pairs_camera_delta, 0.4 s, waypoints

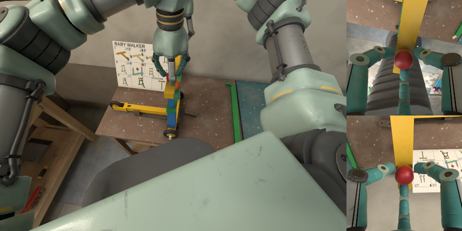R 23 -308 530, 0 51 86, -76 -56 33, 39, tips 0 -27 147, 24 14 146, -24 14 146. L -6 -130 423, 0 51 86, 84 -47 27, 38, tips 0 27 146, 23 -14 146, -24 -13 146. Base. Camera 742, 0 -51 -86

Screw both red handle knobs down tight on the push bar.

R: position x=+0 y=+0 z=-1 rotation rx=-0.1 ry=-29.1 rz=-48.7 grip=+1 thumb thumb_x=+0 thumb_y=+1 thumb_z=-1 index index_x=+0 index_y=+0 index_z=+0 middle middle_x=+0 middle_y=+0 middle_z=+1 | L: position x=-1 y=+0 z=+0 rotation rx=-0.2 ry=-26.4 rz=-43.7 grip=+1 thumb thumb_x=+0 thumb_y=+1 thumb_z=+0 index index_x=+1 index_y=+0 index_z=+1 middle middle_x=+0 middle_y=+0 middle_z=+0 | base forward=+0 left=+0 turn_left=+0.0
